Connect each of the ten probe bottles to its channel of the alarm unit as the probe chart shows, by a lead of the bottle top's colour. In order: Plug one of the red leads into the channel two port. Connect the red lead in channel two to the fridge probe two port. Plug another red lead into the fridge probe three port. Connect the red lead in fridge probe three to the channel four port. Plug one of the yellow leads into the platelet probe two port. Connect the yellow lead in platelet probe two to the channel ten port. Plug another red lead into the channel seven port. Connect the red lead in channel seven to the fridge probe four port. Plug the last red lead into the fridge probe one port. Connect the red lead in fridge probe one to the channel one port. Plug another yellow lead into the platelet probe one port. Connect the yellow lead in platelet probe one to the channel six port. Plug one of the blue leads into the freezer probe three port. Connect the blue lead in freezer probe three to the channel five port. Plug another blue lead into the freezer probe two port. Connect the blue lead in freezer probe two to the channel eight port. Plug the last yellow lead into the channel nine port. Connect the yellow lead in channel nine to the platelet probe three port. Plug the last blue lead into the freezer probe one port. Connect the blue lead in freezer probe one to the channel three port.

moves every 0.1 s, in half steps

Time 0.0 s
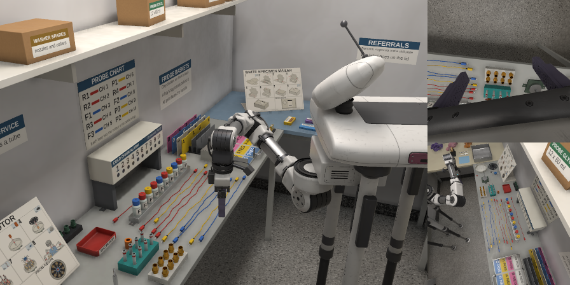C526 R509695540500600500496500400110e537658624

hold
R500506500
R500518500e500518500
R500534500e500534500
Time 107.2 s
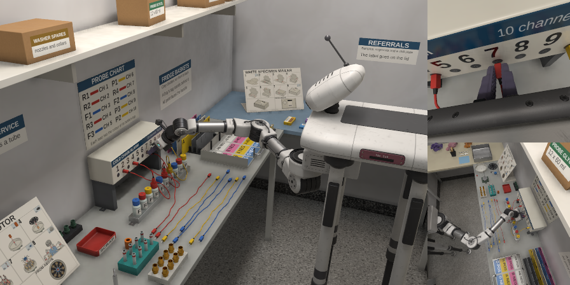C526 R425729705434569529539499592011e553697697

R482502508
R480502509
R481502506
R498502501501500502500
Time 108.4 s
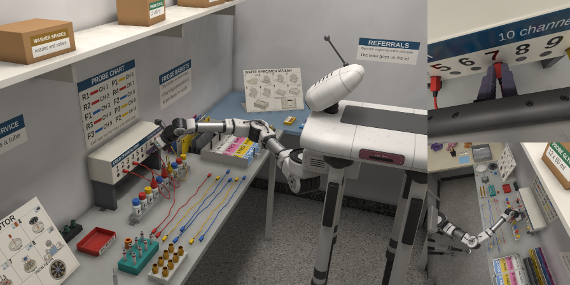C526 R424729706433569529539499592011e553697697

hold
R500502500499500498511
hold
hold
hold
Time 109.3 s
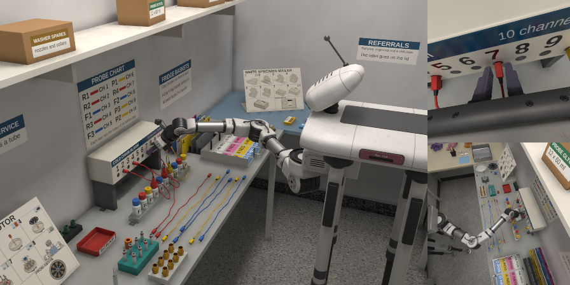C526 R425728705433569529539499592022e553697697

R534452482496504501500
R546440467488512496500
R546442448478522493500
R536458426471530489500
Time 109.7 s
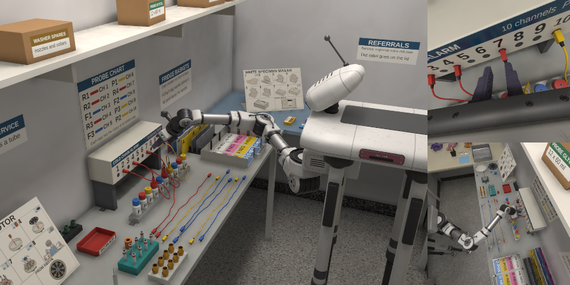C526 R434716697439574528549508587022e558690697

R523476406465536484500
R511490391463538483500
R504502382460540482500
R502512383460542482500
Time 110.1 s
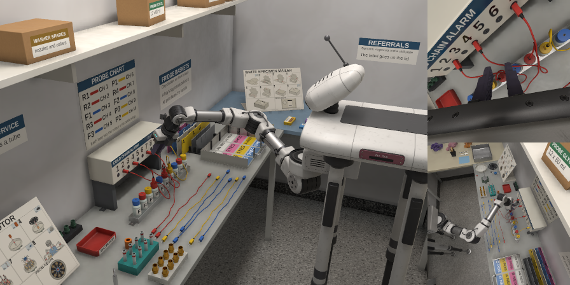C526 R436714676453586522570521568022e548684690

R502520383460542482500
R501526386461542484500
R501532386461542484500
R502540389458542483500
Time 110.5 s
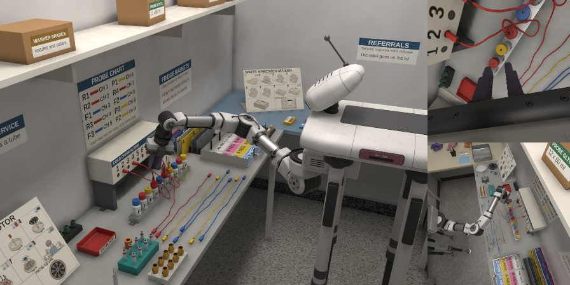C526 R436720651469595507590527535022e536685681

R504548393458542483500
R505556397461542484500
R506562401461542484500
R506570407459542484500
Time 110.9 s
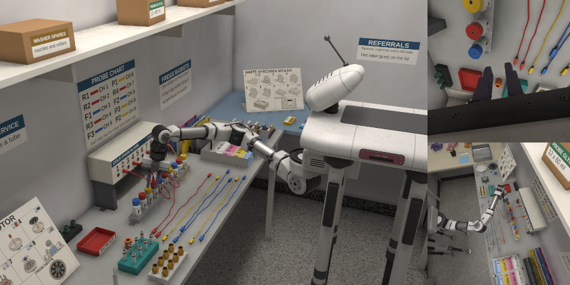C526 R437733626480597484598519492022e528692677

R506578413459542484500
R509586421461540484500
R508588432466534486500
R506588449478522493500
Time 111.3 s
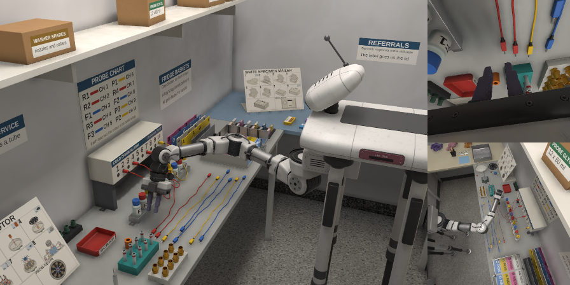C526 R439752610483592464593503463022e526706678

R504578467490510497500
R502562482496504499500
R502540493
R502520499500500500500
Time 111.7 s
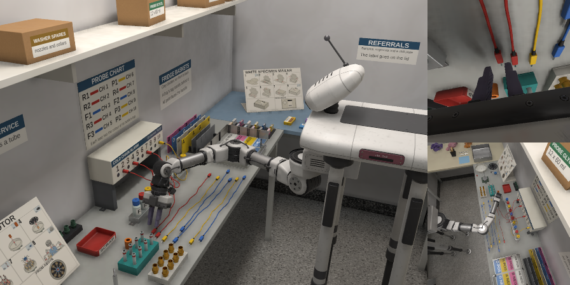C526 R439764607482591462592501460022e525714679

R500504500
hold
hold
R501518502499498498500
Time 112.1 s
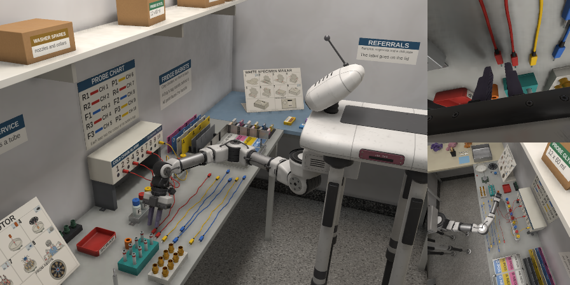C526 R439764607483591462592501461022e525714678

R501534502499496498500e497526497
R500538500
R500528500
hold
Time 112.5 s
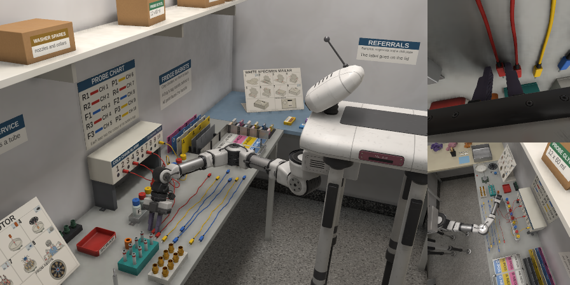C526 R439771607484591462593500462022e525718678

R500504500
hold
hold
R500502500500500500478
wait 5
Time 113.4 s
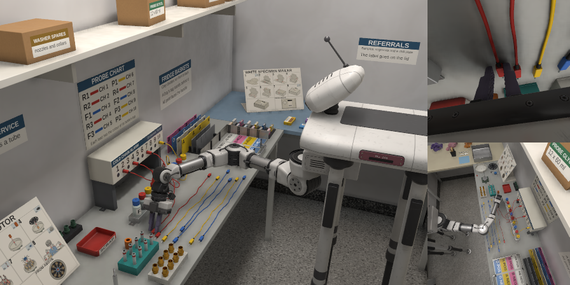C526 R439771607484591461593500462018e525719678

hold
hold
R499490503
R496466506
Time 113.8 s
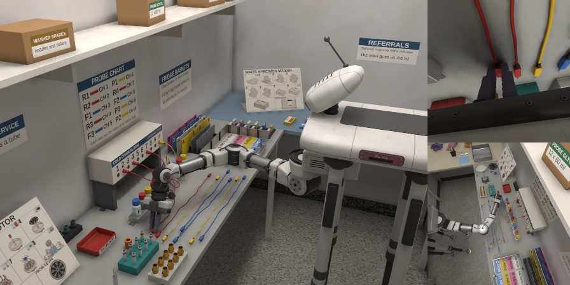C526 R439769607484591462592500462011e525718678

R491432511505496502500
R487402517512492504500
R484382520520486508500
R481376524529478511500
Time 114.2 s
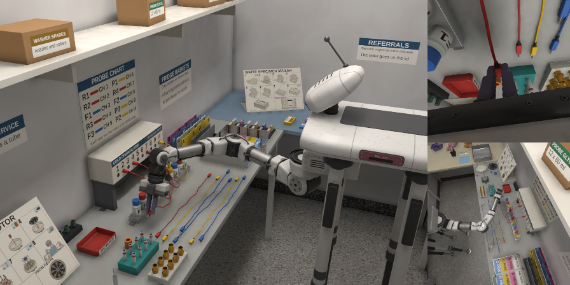C526 R437751610483593468594506468011e524706676

R477374527536472513500
R476374527537472515500
R474374528537472517500
R472376531537472517500
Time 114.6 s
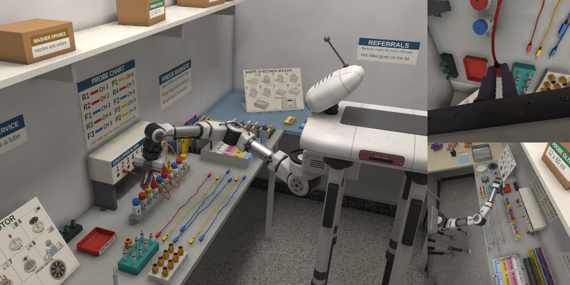C526 R431720617476597492597524495011e522687667

R470378531539472516500
R466378531537472515500e490448446
R461384534537472515500e486464448
R456396538535474516500e490466446
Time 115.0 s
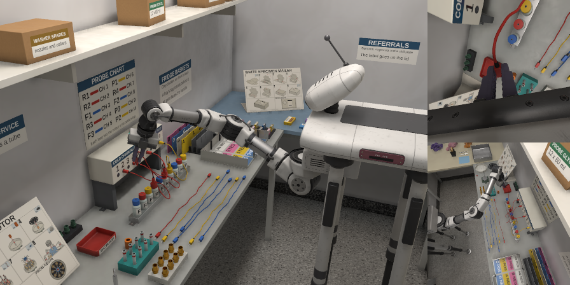C526 R424694624465593511592531523011e520675655

R459416546532478514500e497476459
R466440556528480514500e499490485
R482470576527480512500e512504530
R500494599530478513500e528518577
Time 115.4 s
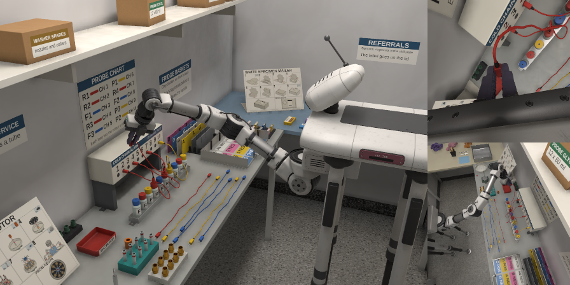C526 R418683638454586524584532544011e520672652

R516508615532476514500e544538610
R529514623535472516500e563544622
R540518624537472515500e581538620
R546524622537472515500
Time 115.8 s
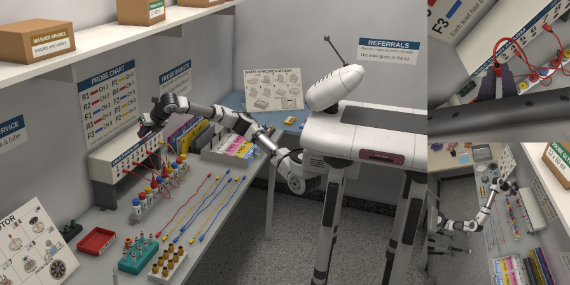C526 R425686664439572535569525568011e533680677

R547526619535472516500
R548532617537472515500
R548534617537472515500
R550538614537472515500
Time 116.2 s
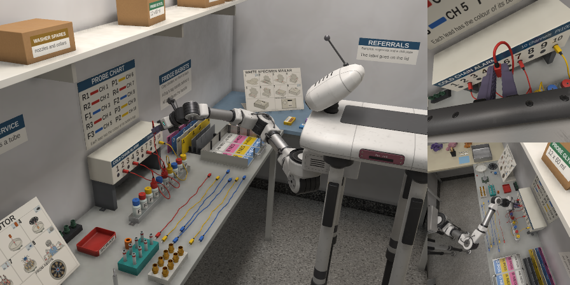C526 R436694690425554538550510586011e557689697

R549546612532474512500
R549556608525480511500
R547566600515488507500
R544580593
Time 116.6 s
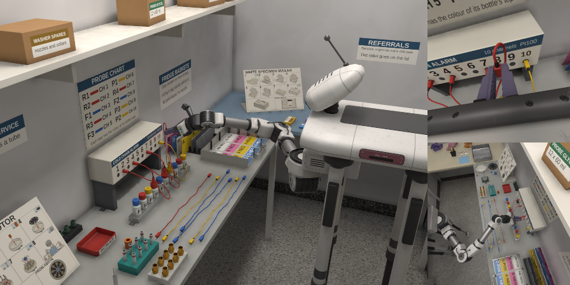C526 R445705710417543536539499592011e579704706

R540592579e556560510
R534606562e551562506
R531604542
R529594522
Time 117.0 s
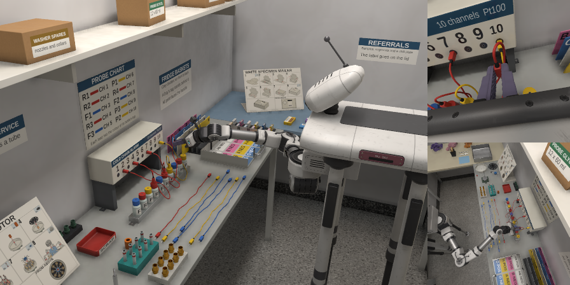C526 R454729724417543535539499592011e591718708

R526572508
R521550499
R514528497
R508512497
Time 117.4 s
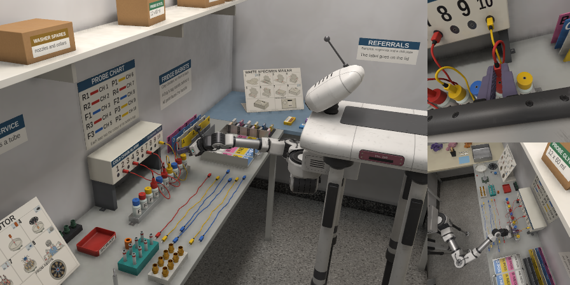C526 R458738724417543535539499592011e596727707

R502502499
hold
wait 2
R500500500
R499504496
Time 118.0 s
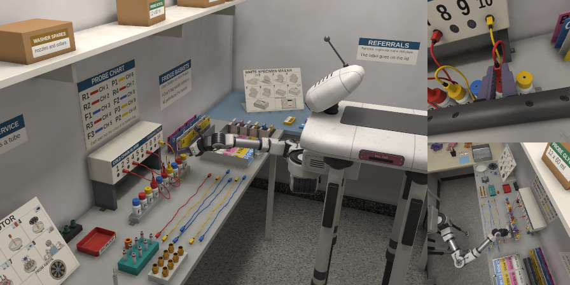C526 R458738724417543535539499592011e596727707

R498508494499500498500
R496510493
R496510495
R499510496e502500499
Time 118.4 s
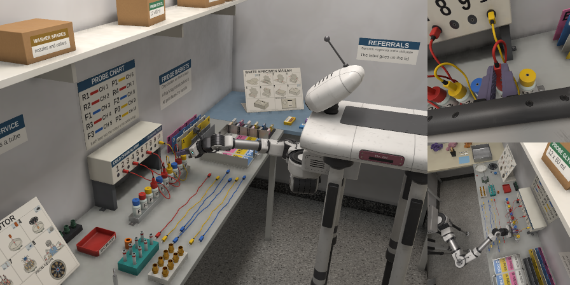C526 R457740723418544535539498592011e595728707

R499510498
R500512500
R500514500
R500514500
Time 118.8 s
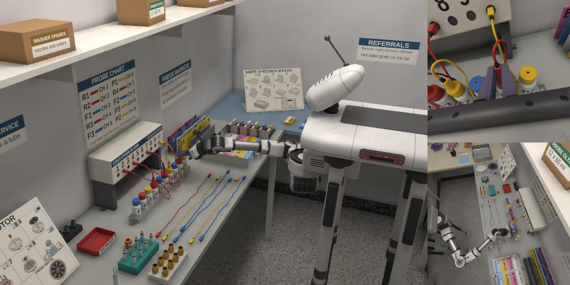C526 R457742723417544535539498592011e595728707

R500516500
R498518501497500499500
R498518501
R498522501
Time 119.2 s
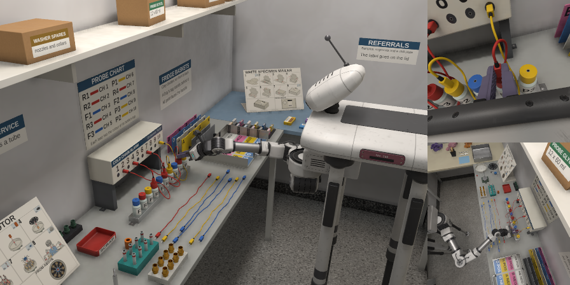C526 R457743723417543535539499592011e596730706

R498524501
R498528501
R498528501
R498530501
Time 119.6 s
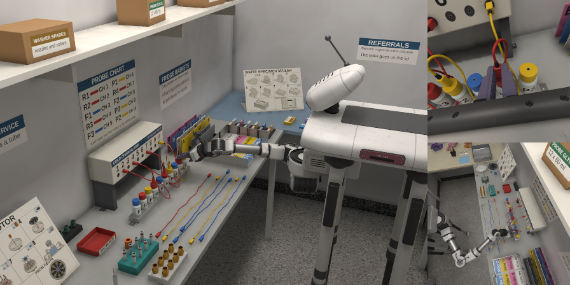C526 R457745723416542535538499592011e596732706

R498536501
R496504501499500498500
R496506501498500494500
hold
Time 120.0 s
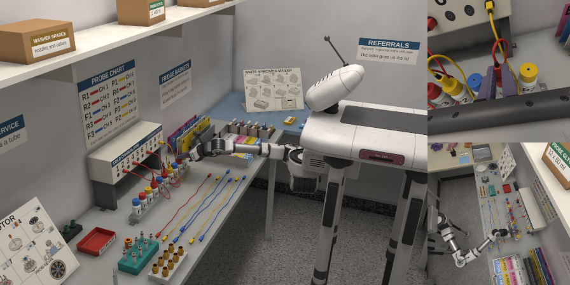C526 R457745723417543535538498592011e596732706

R498506501
hold
hold
R500502500500500500500
hold
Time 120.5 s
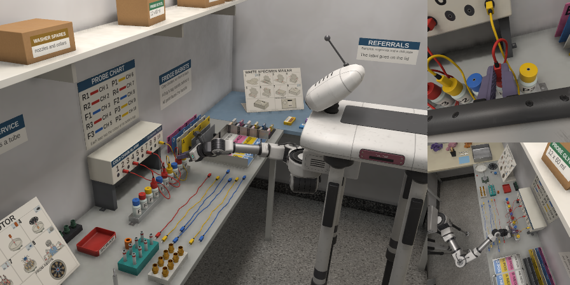C526 R457745723417543535538498592011e596732706

hold
hold
R500500500
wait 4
R500500500500500500515
hold
hold
hold
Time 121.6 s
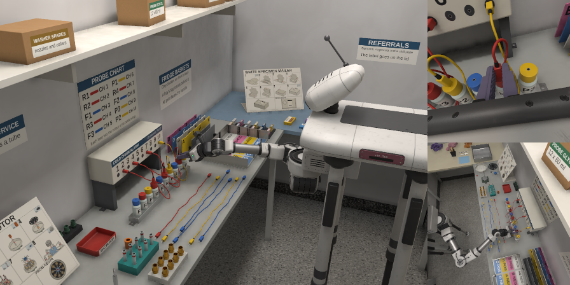C526 R457745723417543535538498592020e596732706

hold
hold
R511494496499500496500
R530480488498500494500
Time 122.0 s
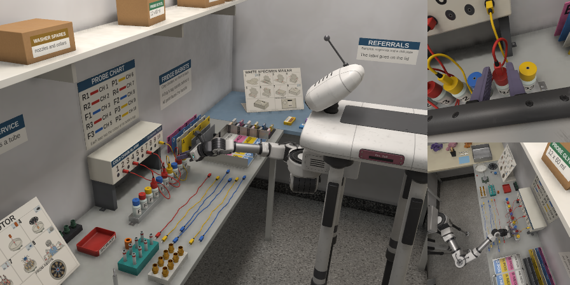C526 R459744722417544535538498592026e597731706

R550464481502492489500
R563452474510480473500
R569446474516470461500
R569446474517466456500
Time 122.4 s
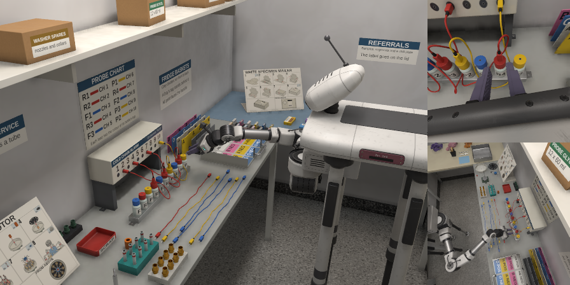C526 R473733717423558527522484596026e606713707

R567446475518464454500
R564444478518462454500
R562444479518464454500
R560444484517466456500
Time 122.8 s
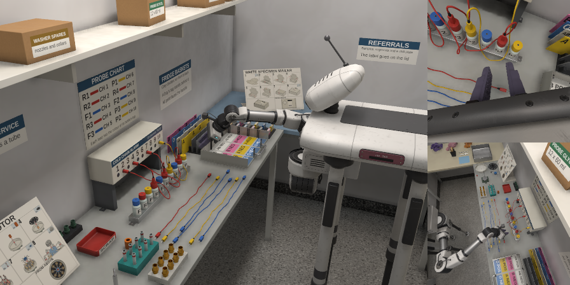C526 R486721712440578518489470595026e611691702

R546448493514470461500
R530456507512474466500
R510474522511476471500
R492494539511478471500
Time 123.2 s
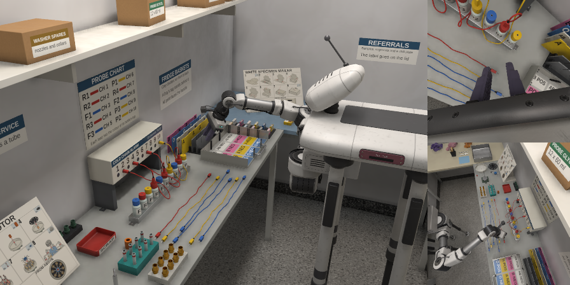C526 R492713714455588516466467588026e606682700

R488520544512476468500
R495544540514474466500e439518512
R508564529516470461500e446532514
R514578516517468458500e455522509
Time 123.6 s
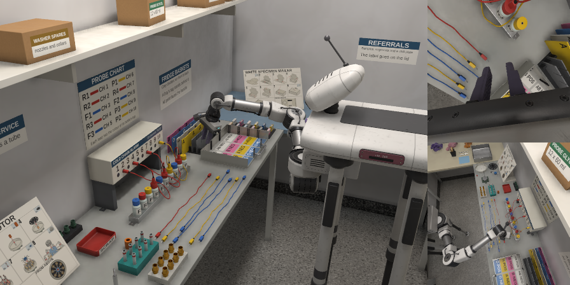C526 R492724722479596518438473573026e593684702

R517584507519466456500
R518586502519464456500
R513588502519464456500
R511588501521466455500
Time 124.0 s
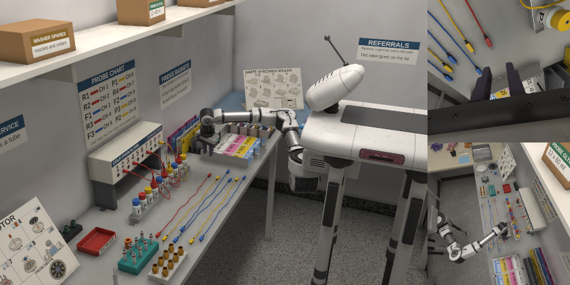C526 R495740723502596528417486554026e584686703

R508588499516470461500
R506588498512478473500
R504578499507488485500
R504560499504494492500
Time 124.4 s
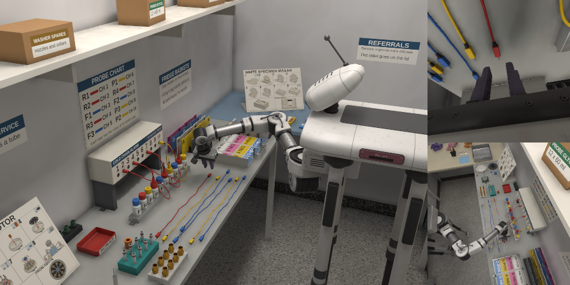C526 R496758723518591538408502538026e575691703

R502536499
R499516498
hold
R500500500
hold
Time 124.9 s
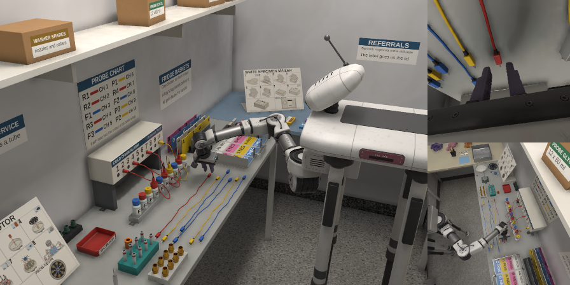C526 R496763723518590539407503538026e574693703

R500510500501502502500
R500528500501502504500
R500536500501502504500
R500532500
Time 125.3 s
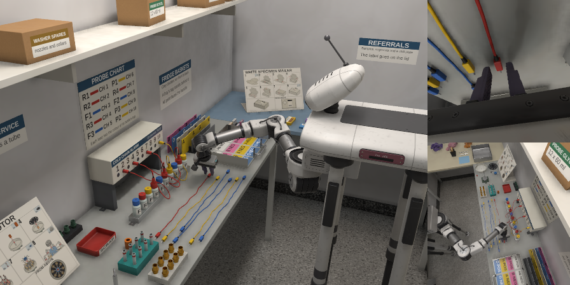C526 R496768723517590539408500539026e574695704

R500522500501500502500
hold
hold
hold
R500504500498500501474
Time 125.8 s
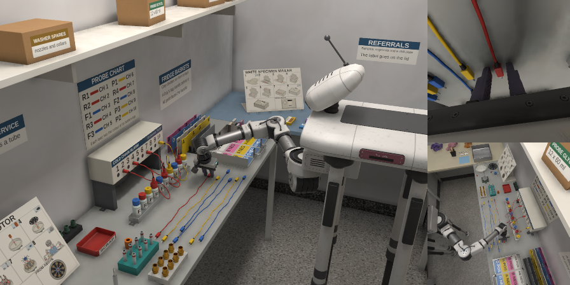C526 R496770723516590540408500539026e574696704

hold
hold
hold
hold
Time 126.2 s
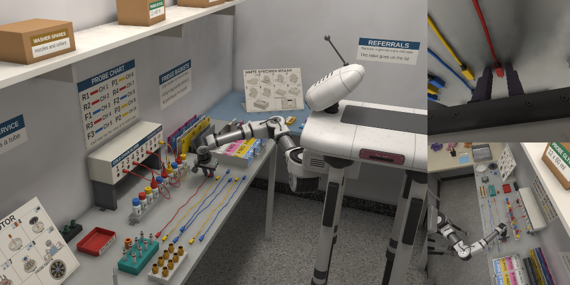C526 R496770723516590539408500539023e575696704

hold
hold
hold
R497490497
R492466488
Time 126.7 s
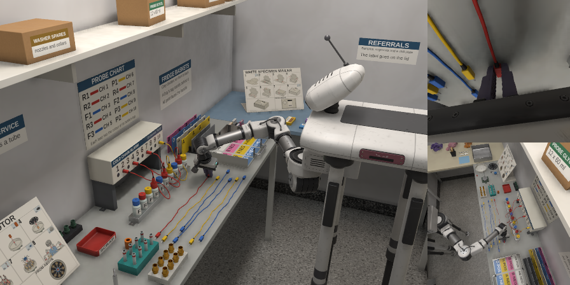C526 R496770723516591539408500539011e575696704

R481438470496506508500
R471420446488516521500
R463420428481524532500e519488500
R456430416478528539500e518498502
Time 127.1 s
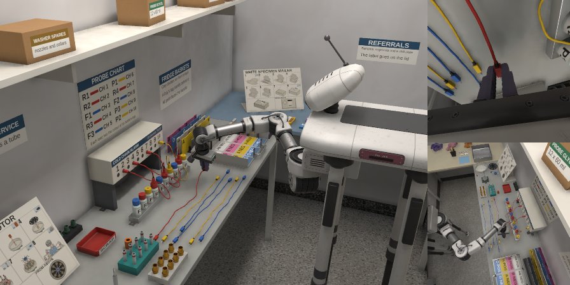C526 R490755712507595531413490548011e576691703

R451442407474530543500
R449448401475532544500
R448454397475532544500
R446460398475530544500
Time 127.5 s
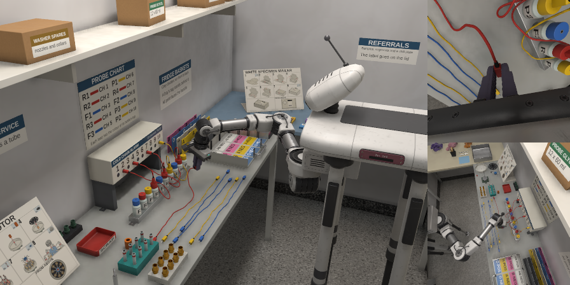C526 R479743691480597516433475570011e579692704

R444464397472530543500
R442468397473530545500
R441472395475530544500
R439474396475532544500
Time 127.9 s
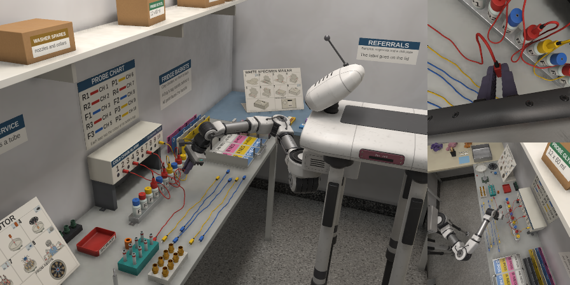C526 R468737672455589507456472585011e576695704

R437476397475532544500
R435478397475530544500e442530492
R432480399475530544500
R428484402475532544500
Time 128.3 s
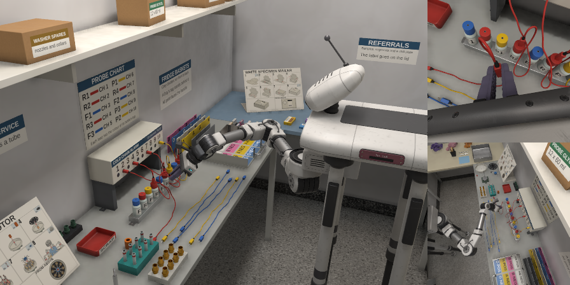C526 R453731647428569506490480597011e564700702

R424488408477530544500
R418490416476530542500
R417494437480524534500
R423498465488516521500
